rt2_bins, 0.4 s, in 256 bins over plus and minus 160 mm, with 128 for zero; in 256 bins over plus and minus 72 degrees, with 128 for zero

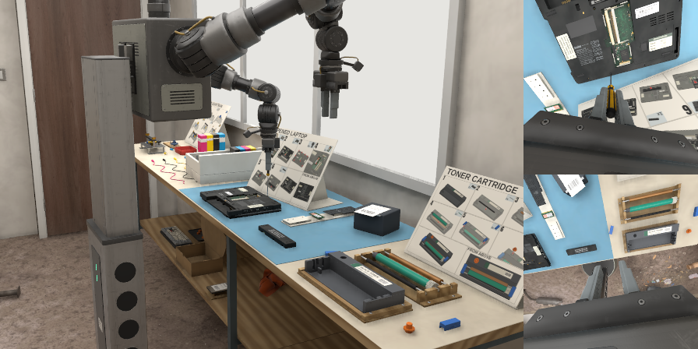R 449 -291 1242, 0 0 -100, 0 -100 0, 30. L 566 271 958, 0 0 -100, 51 86 0, 14. Base. Camera -498 -1609 1457, 47 85 -24, 88 -48 0

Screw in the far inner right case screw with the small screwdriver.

0 128 128 128 128 128 128 186 128 128 125 128 128 150 255 128 128 128
